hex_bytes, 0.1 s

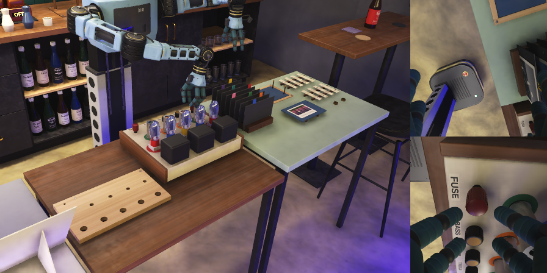R -10 822 1562, -21 96 -21, 70 0 -71, 30, tips 18 -23 131, 19 23 131, -19 22 131, -19 -22 131. L 175 647 1859, 0 100 0, 39 0 -92, 112, tips 19 66 131, 19 -66 131, -19 -66 131, -19 66 131. Base. Camera 952, 4 54 84, 100 -7 0

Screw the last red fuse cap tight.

8078237FE7387FE56ABAB800800800800800800800800800800800800800800800800800800000800800800800800800800800800800800800800800800
